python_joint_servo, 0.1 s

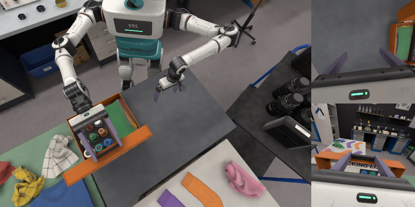R joints 95 15 -77 49 -89 29 -7, 806 -6 1223, 77 58 -25, 60 -80 0, 90. L joints 116 51 -108 109 -74 80 -88, 452 210 1012, 9 -11 -99, 60 -79 14, 128. Torso joints 363. Base. Camera 864 147 1849, -39 1 -92, -8 100 5
right.servo_j([1.657, 0.259, -1.339, 0.849, -1.561, 0.504, -0.118])
right.gripper.move(0.090)
left.servo_j([2.031, 0.898, -1.886, 1.900, -1.295, 1.389, -1.542])
left.gripper.move(0.128)
torso.move(0.363)
base.move(0.000, 0.000, 0.000)

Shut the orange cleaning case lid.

right.servo_j([1.672, 0.331, -1.363, 0.956, -1.594, 0.519, -0.041])
right.gripper.move(0.082)
left.servo_j([2.032, 0.896, -1.885, 1.901, -1.295, 1.389, -1.540])
